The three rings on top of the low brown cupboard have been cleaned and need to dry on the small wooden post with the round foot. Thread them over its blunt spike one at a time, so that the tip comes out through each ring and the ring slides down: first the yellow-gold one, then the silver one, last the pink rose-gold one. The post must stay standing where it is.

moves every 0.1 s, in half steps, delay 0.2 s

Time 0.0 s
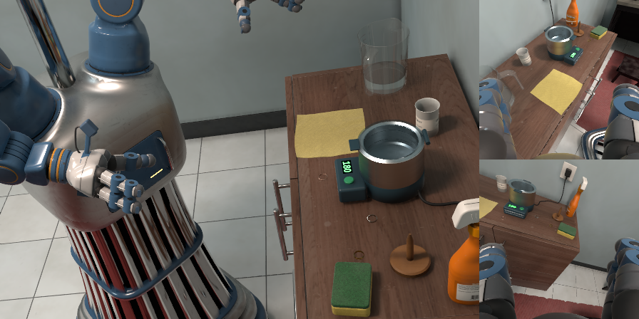C540 R424671448594532494503473404114t500428616i515570617m485570617e343582448 L487667568548549427417498445115t500572616i515429617m485429617e436568592

R499502496 L499502496
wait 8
L501502496500502500500i500501500m500501500
L504504484501510506500t500495500i500506500m500506500
L505508470499518512500t500488500i500512500m500512500
L508514452500530518500t500488500i500511500m500511500
L509520438502542525500t500490499i500511499m500511499
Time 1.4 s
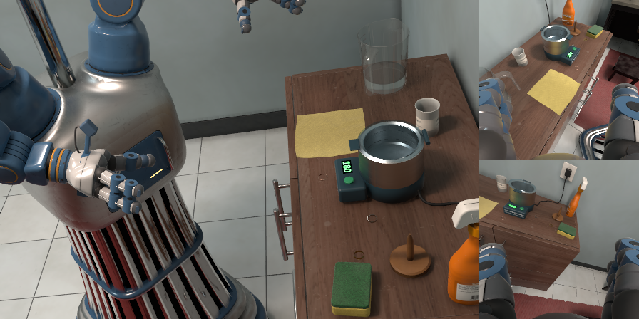C540 R424671448594532494503473404114t500428616i515570617m485570617e343582448 L487668565540550423413494451109t500567617i515435618m485435618e439569591

R501504496 L509528428509550531500t500490499i500511499m500511499
L511534420516554535500t500489500i500511500m500511500
L514536419527554533500t500488498i500512497m500512497
L518538418536552529500t500488496i500512495m500512495
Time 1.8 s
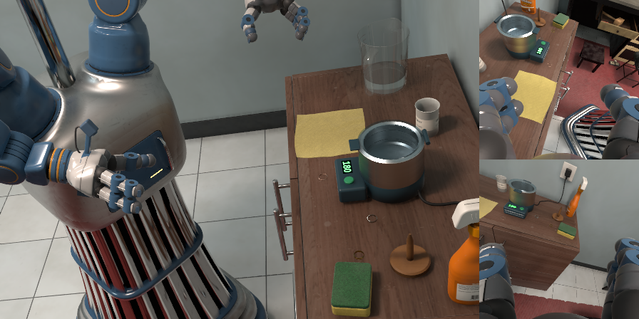C540 R424671448594532494503473404114t500428616i515570617m485570617e343582448 L490673550497559420405475484083t500554616i515448617m485448617e452574585

L527538414544546521500t500488494i500513493m500513493
L535538410550538512500t500487493i500513494m500513494
L541534407551530500500t500488495i500512496m500512496
L544528406546522489500t500489497i500512498m500512498
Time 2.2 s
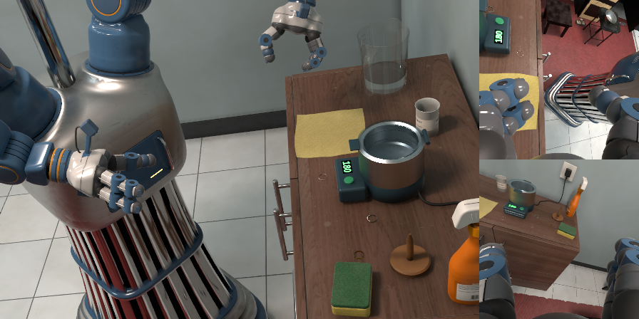C540 R424671448594532494503473404114t500428616i515570617m485570617e343582448 L496681532461577450409459507054t500540611i515463611m485463611e465582567

L544520406539514483500t500490499i500511499m500511499
L542514405534508478500t500488500
L540510405529504474500t500496498i500502499m500502499
L537506402524500471500t500498500i500502500m500502500
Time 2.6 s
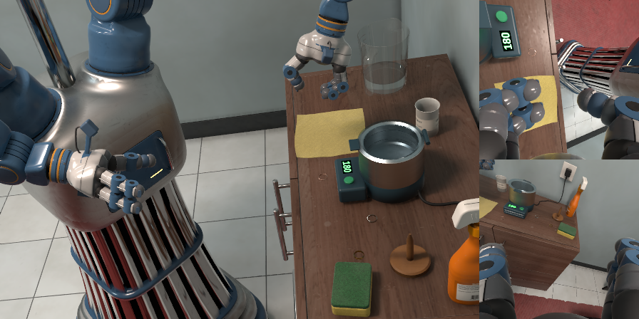C540 R424671448594532494503473404114t500428616i515570617m485570617e343582448 L507686511466592482406467507030t500527608i515475609m485475609e467590544

L533502401518496469500t500499499e476528420
L529498400512494470500t500494498i500504499m500504499e473530425
L525496399508492469500t500498500i500502500m500502500e473528436
L520494400504490468500t500499499
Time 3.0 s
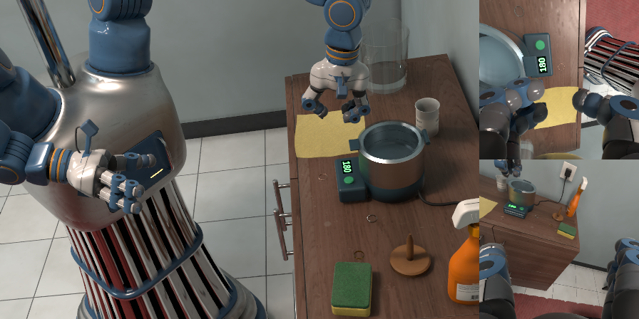C540 R424671448594532494503473404114t500428616i515570617m485570617e343582448 L514686489487599496401487502025t500524607i515477609m485477609e461596525

L517492399499488469500t500496498i500505498m500505498
L513492398497486468500t500500501i500501500m500501500
L509490397493484469500t500497499i500503499m500503499
L502492400491484471500t500501502i500500501m500500501
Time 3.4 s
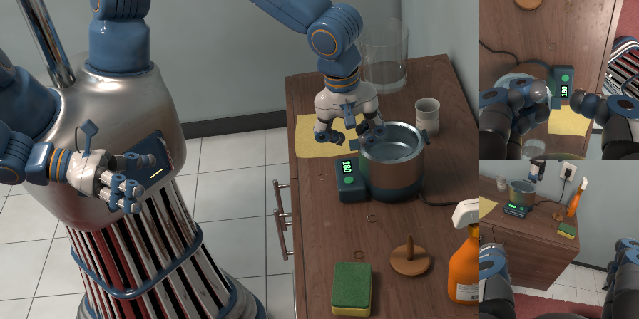C540 R424671448594532494503473404114t500428616i515570617m485570617e343582448 L518683466511599497401511493018t500521606i515480608m485480608e454603511

L499498413490486475500t500499500i500501500m500501500
L496506431488490481500t500501501i500499501m500499501
L497514454491494487500t500501501
L498518475496496493500
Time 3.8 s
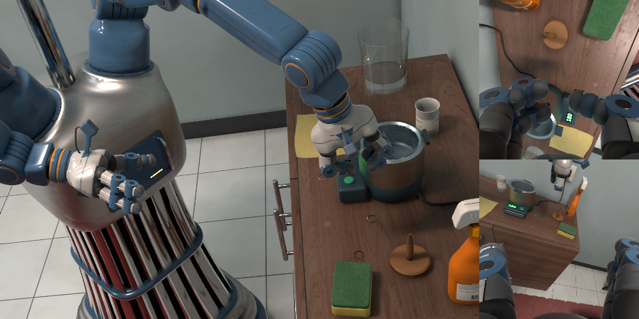C540 R424671448594532494503473404114t500428616i515570617m485570617e343582448 L518682447530595492406528482018t500521607i515480609m485480609e447610502

L499512489
L499506496
hold
hold
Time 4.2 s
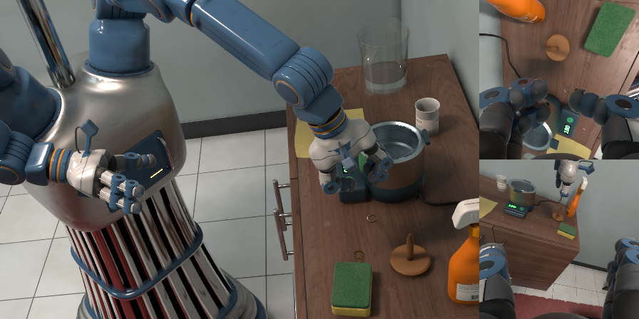C540 R424671448594532494503473404114t500428616i515570617m485570617e343582448 L518684444533594491407531480019t500522608i515480609m485480609e446612500

hold
hold
L501506496
hold
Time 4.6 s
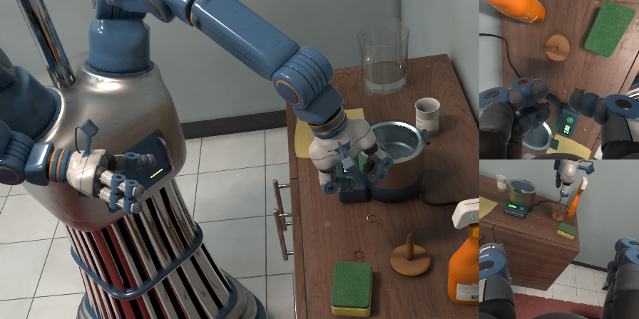C540 R424671448594532494503473404114t500428616i515570617m485570617e343582448 L518684444533594491407531480019t500522608i515480609m485480609e446612500

L499504496
hold
hold
hold
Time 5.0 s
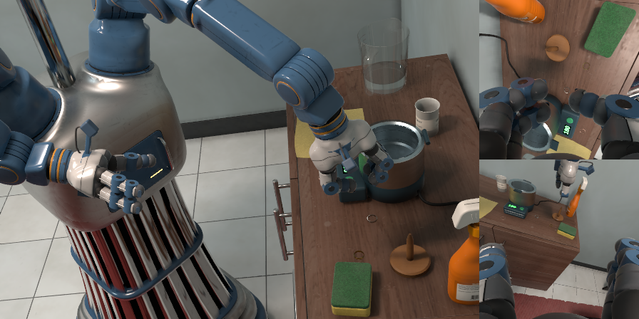C540 R424671448594532494503473404114t500428616i515570617m485570617e343582448 L518684444533594491407531480019t500522608i515480609m485480609e446612500

R499510498e505506503 L501510496e505508503
R499524498e505520503 L501524496e505522503
R499538496e505534503 L500538498e507534504
R499548496e509542498 L500548498e507542504
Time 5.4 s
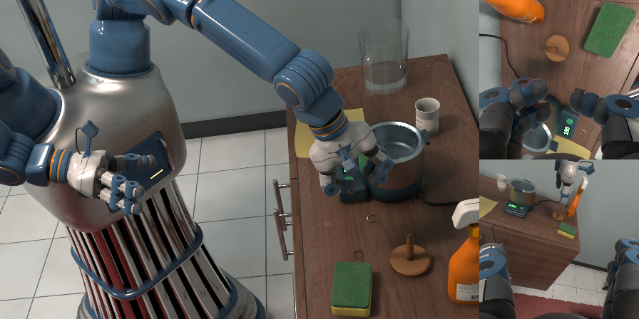C540 R424673449594532494503473404114t500428616i515570617m485570617e343585448 L518687444533594491407531480019t500522608i515480609m485480609e446615500

R499554496e512548493 L500554498e507544504
R501548496e509542496 L499550496e507540504
R499542496e506536501 L499544496e507538504
R499540498e505536503 L500540498e505536503
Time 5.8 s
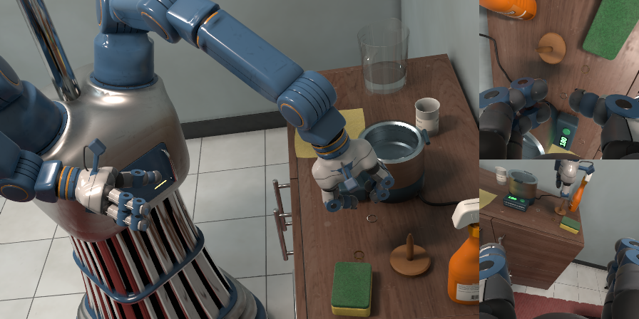C540 R424684448594532494503473404114t500428616i515570617m485570617e344595447 L518697444533594491407531480019t500522608i515480609m485480609e446625500

R499540498e505536503 L500540498e505536503
R499542496e506536501 L499542496e505536503
R499540496e505534503 L499538498e507536506
R499540496e505536505 L500540498e507538506
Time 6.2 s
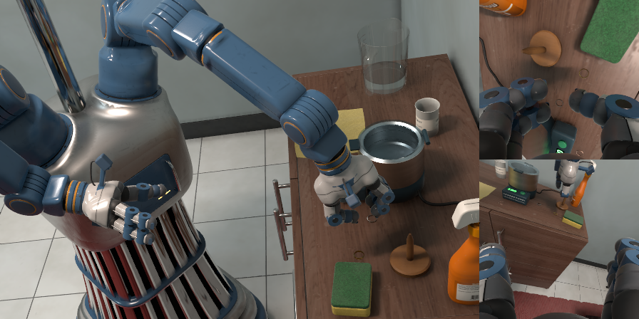C540 R424693448594532494503473404114t500428616i515570617m485570617e344604447 L518706444533594491407531480019t500522608i515480609m485480609e446633500

R500540498e505536505 L500540498e505540503
R500534498e501530511 L500534498e505536505
R499520496e499516512 L499520496e505522505
hold
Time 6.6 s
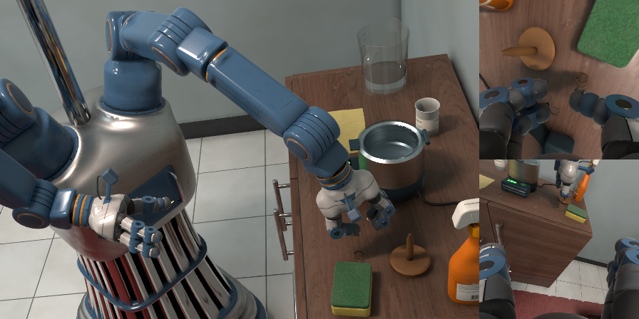C540 R424701448594533494503473404114t500428616i515570617m485570617e344612448 L518714444533594491407531480019t500522608i515480609m485480609e446642500

R499502498
hold
L500506498
hold
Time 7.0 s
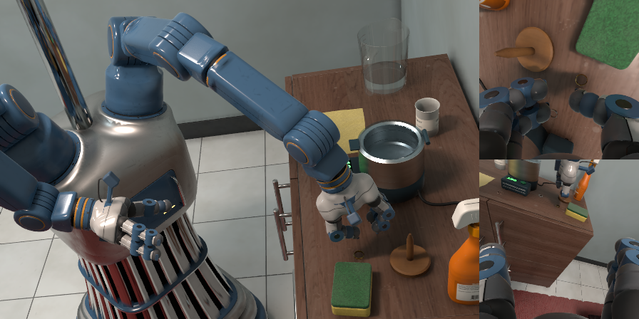C540 R424701448594532494503473404114t500428616i515570617m485570617e343612448 L518714444533594491407531480019t500522608i515480609m485480609e446643500

L500506500
L501514502
L501524506
L501532511
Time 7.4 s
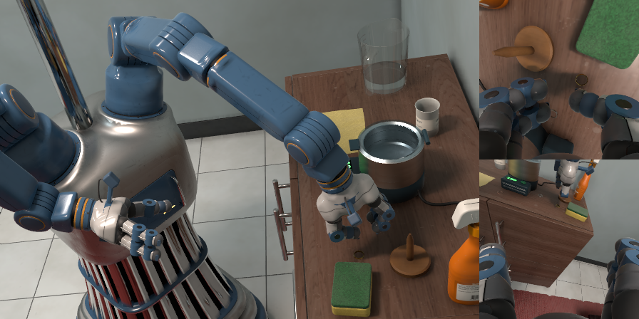C540 R424701448594532494503473404114t500428616i515570617m485570617e343612448 L518716445533594491407531480019t500522608i515480609m485480609e446643500

L502536509
L501538502
L500532498
L499524498
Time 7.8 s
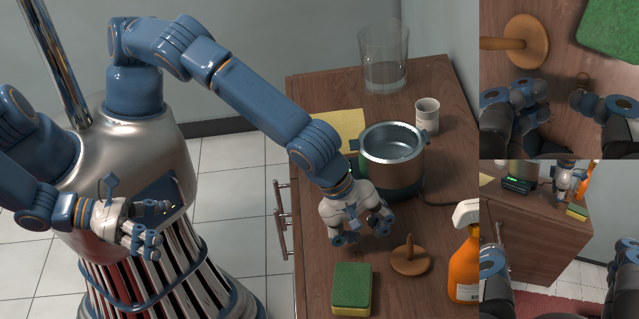C540 R424701448594532494503473404114t500428616i515570617m485570617e343612448 L518722447533594491407531480019t500522608i515480609m485480609e447644500

L499514498
hold
L500504498
hold
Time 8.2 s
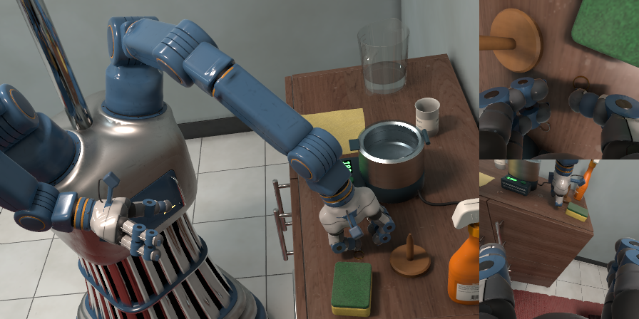C540 R424701448594532494503473404114t500428616i515570617m485570617e343612448 L518725446533594491407531480019t500522608i515480609m485480609e447646499

hold
L499504496500498500500
L500506492
L501508488
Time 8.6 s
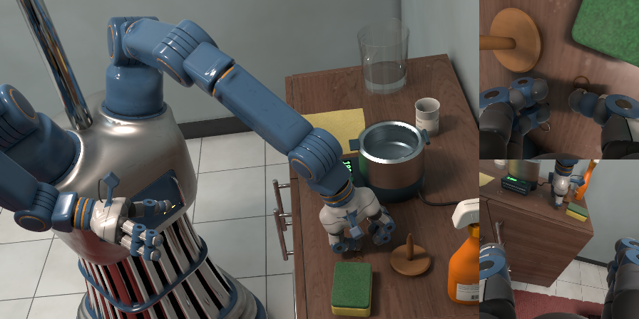C540 R424701448594532494503473404114t500428616i515570617m485570617e343612448 L518725446533594491407531479019t500522608i515480609m485480609e447646499

L501512488500500502500
L500512490
L500510492
L499512496
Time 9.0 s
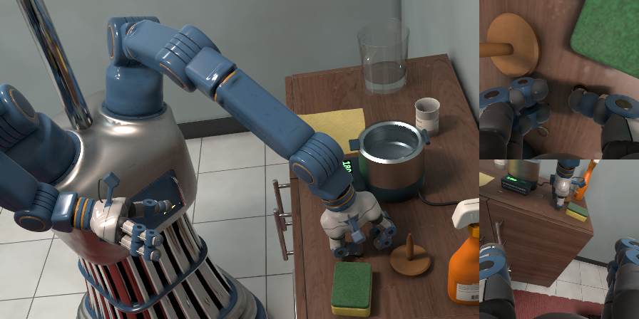C540 R424701448594532494503473404114t500428616i515570617m485570617e343612448 L519727445533594491407530479019t500521608i515480609m485480609e448649499

L500516498
L500518498
L500502498
Lt500503503
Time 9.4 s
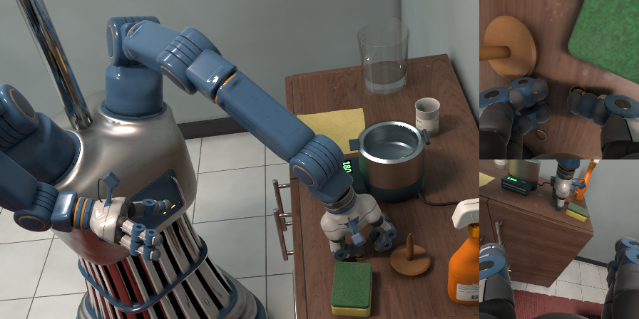C540 R424701448594532494503473404114t500428616i515570617m485570617e343612448 L518728444533594490407530479017t500519606i515480609m485480609e448650499

Lt500503502
Lt500502501
L500506498t500502501
hold
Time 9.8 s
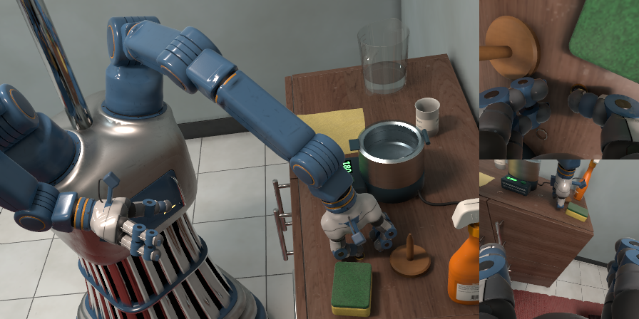C540 R424701448594532494503473404114t500428616i515570617m485570617e343612448 L518727444533594491407530479019t500521608i515480609m485480609e448649499

hold
L495506503500500498500
L489508512
L481508520t500502502
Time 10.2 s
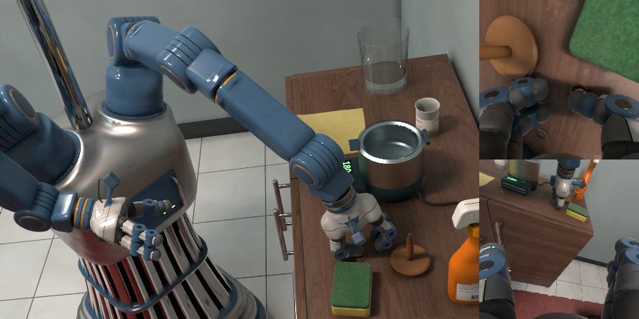C540 R424701448594532494503473404114t500428616i515570617m485570617e343612448 L518727445533594491407531479019t500521607i515480609m485480609e447648499

L476506523t500503502
L479504519
L484502515t500501501
L490496506t500501501
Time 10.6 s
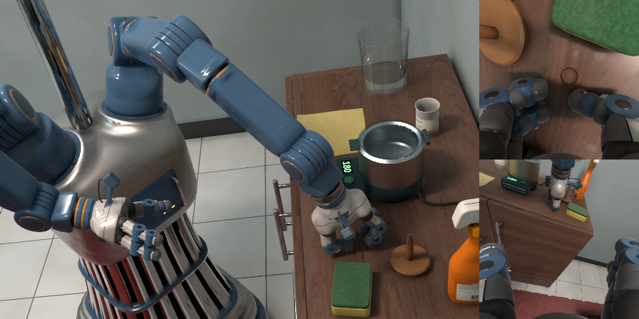C540 R424701448594532494503473404114t500428616i515570617m485570617e343612448 L514728450533594490407531479020t500522608i515480609m485480609e444641499

L496490499501498502500
L495492497503490513500t500500499
L490498500504482526500t500499499
L487504501504478534500
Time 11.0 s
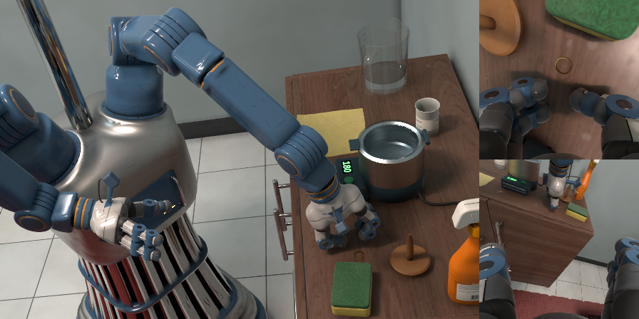C540 R424701448594532494503473404114t500428616i515570617m485570617e343612448 L512726451530595492407527476021t500523609i515480609m485480609e444640500

L488504499504478534500
L486504499504480534500
L488504499503480532500
L494504501502488519500
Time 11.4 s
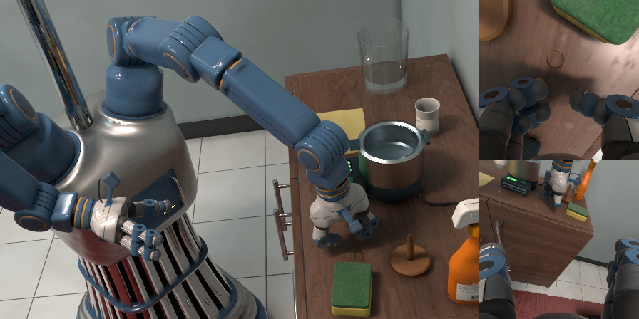C540 R424701448594532494503473404114t500428616i515570617m485570617e343612448 L509726451505600498408504461020t500522608i515480609m485480609e452648502

hold
hold
L499502496500500500500
hold
